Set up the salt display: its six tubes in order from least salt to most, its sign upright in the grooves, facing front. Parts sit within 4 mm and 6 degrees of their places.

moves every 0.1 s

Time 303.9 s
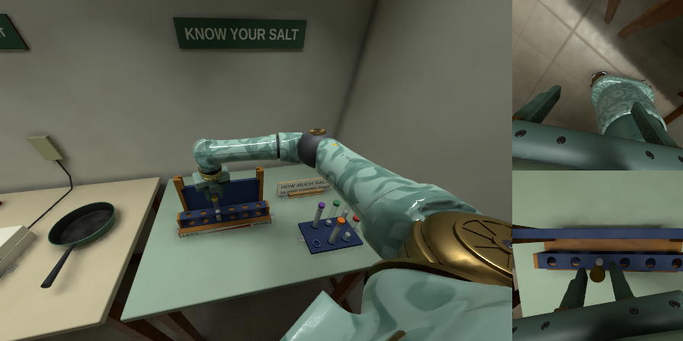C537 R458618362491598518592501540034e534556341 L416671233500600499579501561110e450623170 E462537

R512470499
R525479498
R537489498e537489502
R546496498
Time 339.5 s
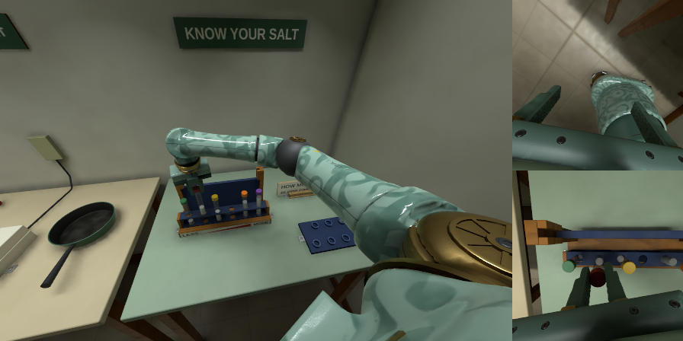C537 R444611359492598519592500540022e520560337 L416671233500600499579501561110e450623170 E462537

R501520500
R501523500
R500524499
R499518499
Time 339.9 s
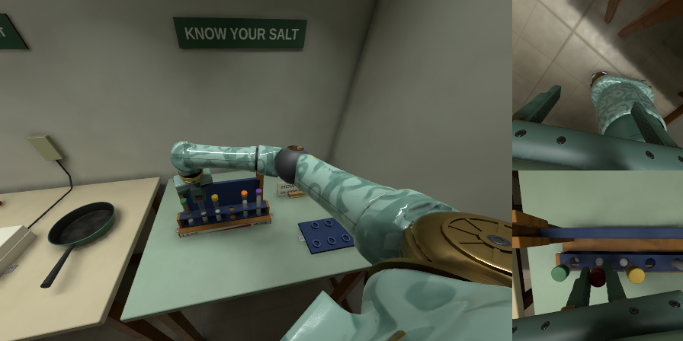C537 R444621359492598519592500540022e520565336 L416671233500600499579501561110e450623170 E462537

R500511500
hold
R501501499
hold
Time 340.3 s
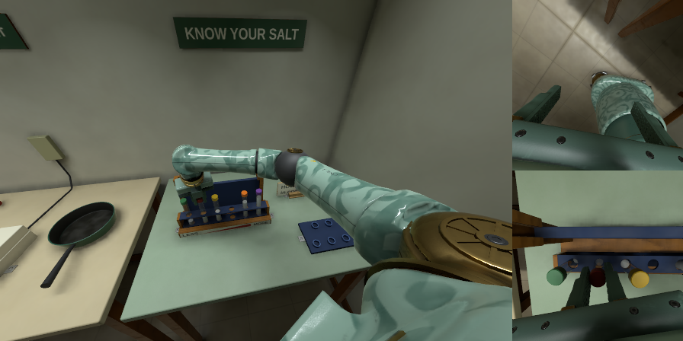C537 R444623359492598519592500540022e520566335 L416671233500600499579501561110e450623170 E462537

hold
R500499500500500500512
hold
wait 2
R500499499
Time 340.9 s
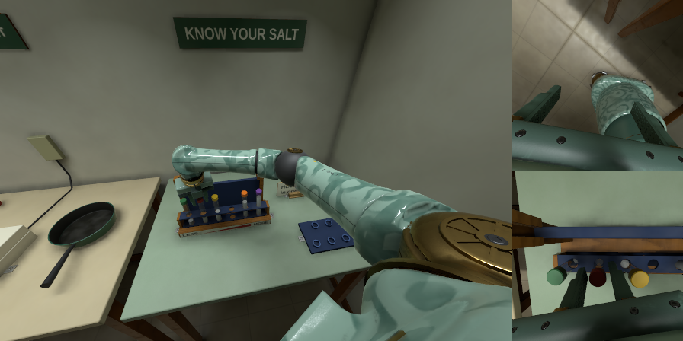C537 R444623359492598519592500540034e520566335 L416671233500600499579501561110e450623170 E462537

R500493500
R501486500
R503475500
R508468500
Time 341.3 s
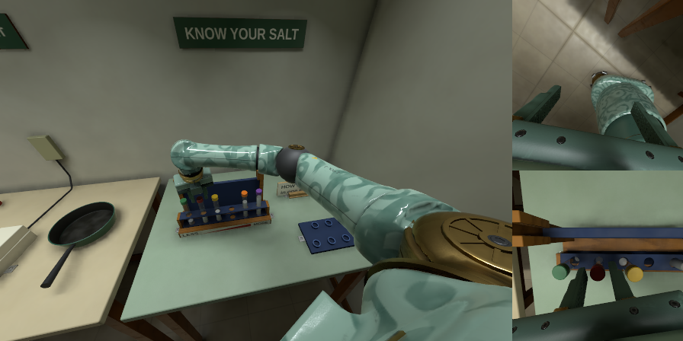C537 R445617359492598519592500540034e521563336 L416671233500600499579501561110e450623170 E462537

R522475500
R537486501499500500500
R548494502
R552499501
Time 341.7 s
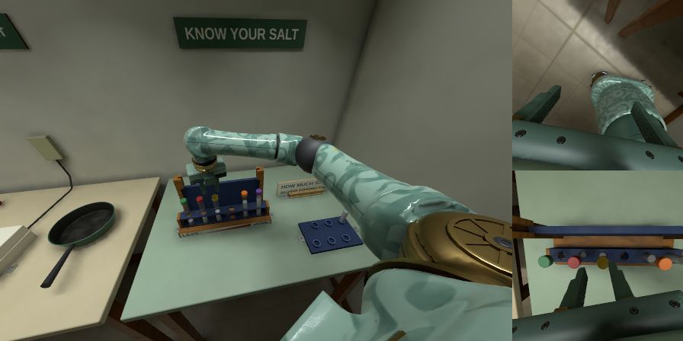C537 R459609359491598519592500540034e535560340 L416671233500600499579501561110e450623170 E462537

R554501500
R555502500
R555502501
R555502501
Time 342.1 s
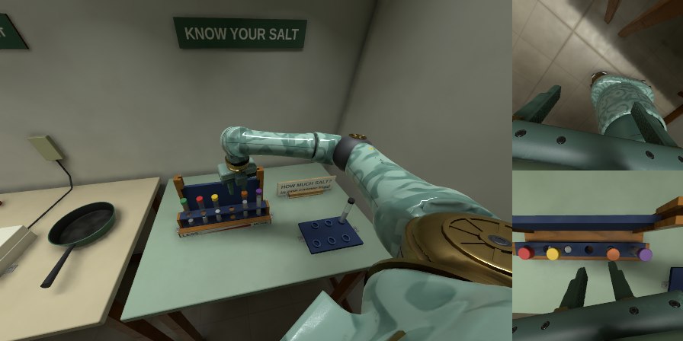C537 R483609360491598519592500540034e559559340 L416671233500600499579501561110e450623170 E462537

R555502501
R555502501500500500506
R554502501
R554502500499500499500
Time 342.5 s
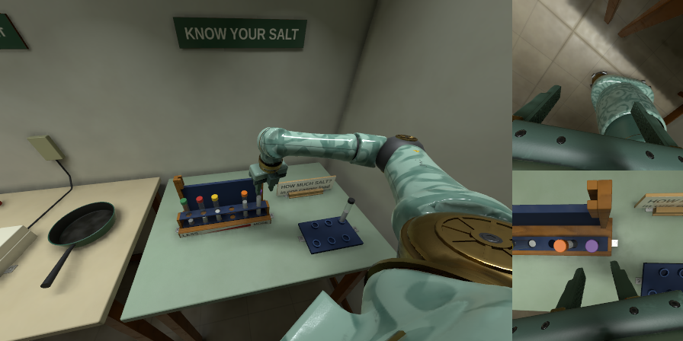C537 R506610360491598519591501540040e581556332 L416671233500600499579501561110e449623170 E462537

R554503500
R554503501
R554502501
R554502501
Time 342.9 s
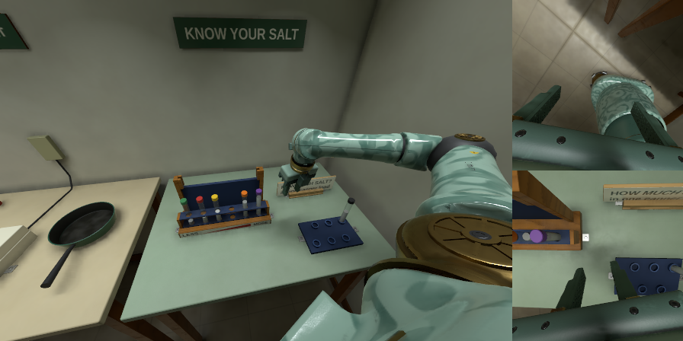C537 R530611361492598518591500541040e600549320 L416671233500600499579501561110e450623170 E462537

R553503501
R554503501
R554503500e522486467
R554503500e519488467
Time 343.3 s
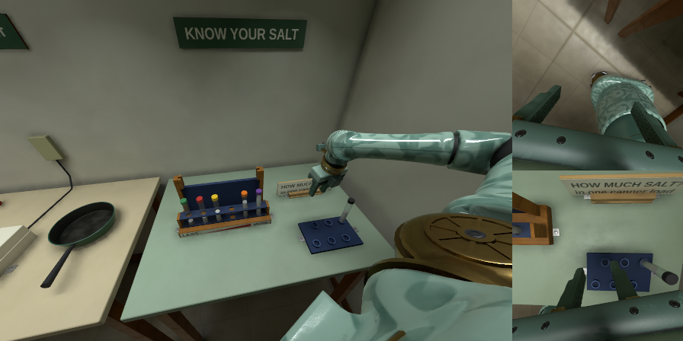C537 R554613361492598518591500541040e611541305 L416671233500600499579501561110e449623170 E462537

R553503501
R552504501
R548503501
R542502500
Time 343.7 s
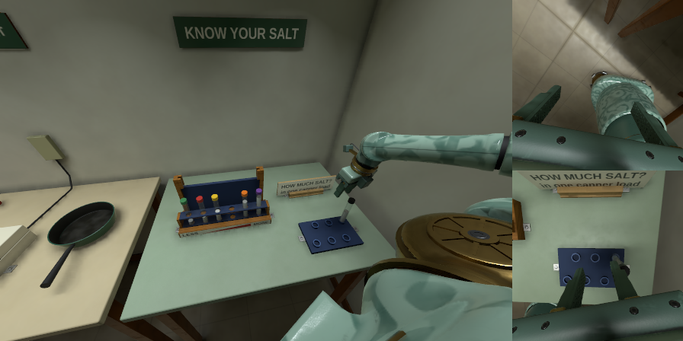C537 R577614362492598518591500540040e616536293 L416671233500600499579501561110e450623170 E462537

R529501500
R517501500
R508500500
hold
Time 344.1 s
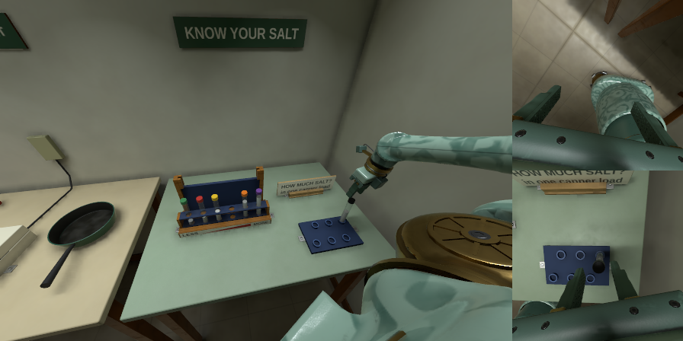C537 R586615362492598518591500541040e618535290 L416671233500600499579501561110e450623170 E462537

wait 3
R499500500
hold
hold
R500500500
hold
R500500500
R500503500
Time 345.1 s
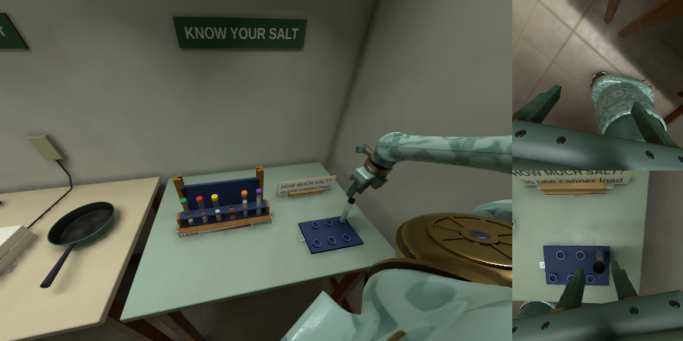C537 R586615362492598518591500540040e618535290 L416671233500600499579501561110e450623170 E462537

R500508500e501505501
R500516499e500508504
R500524500
R501525500
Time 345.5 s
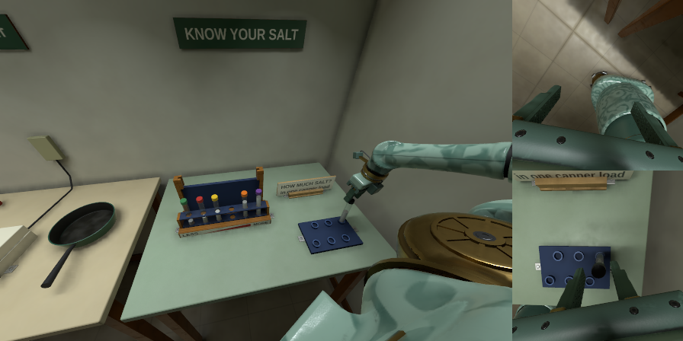C537 R586622362492598518591500541040e617538292 L416671233500600499579501561110e449623170 E462537

R500517500
R500509499501501501500
hold
R500500499500500500500
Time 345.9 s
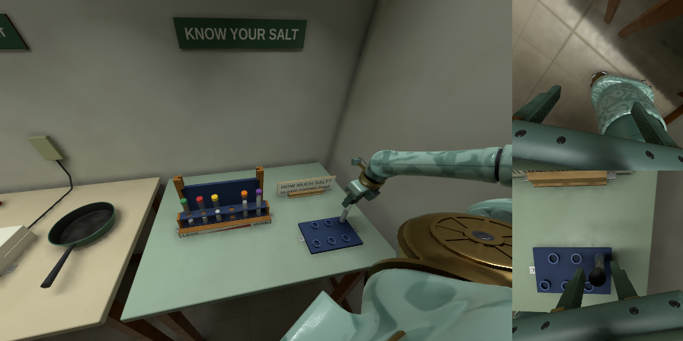C537 R586628362491598519592500540040e617539294 L416671233500600499579501561110e449623170 E462537

hold
R500500500500500500478
hold
hold
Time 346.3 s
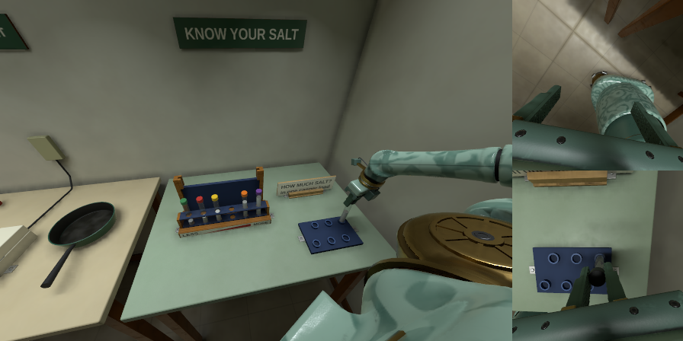C537 R586628362492598519592500540021e617539294 L416671233500600499579501561110e449623170 E462537

hold
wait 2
R500493500
R499485500
R496475499
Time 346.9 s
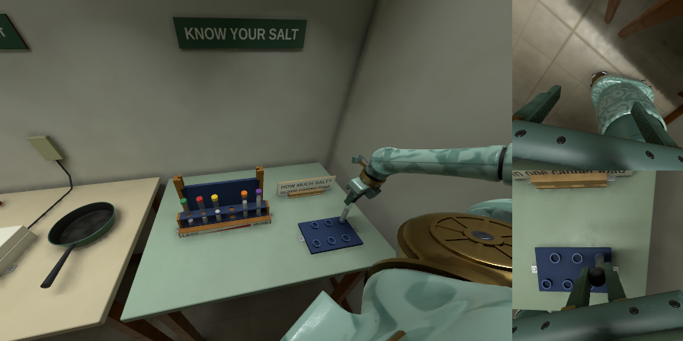C537 R586625362492598519592500540022e617538293 L416671233500600499579501561110e449623170 E462537

R491468499
R477469500
R462474501e496502510
R452482501e494506517
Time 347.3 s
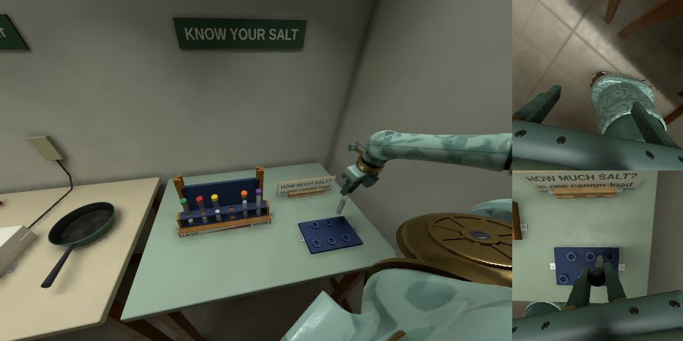C537 R576611362492598519592500540022e617536293 L416671233499600499579501561110e449623170 E462537

R447488500e490508525
R446491500e487509529
R447491500e483513532
R445492499
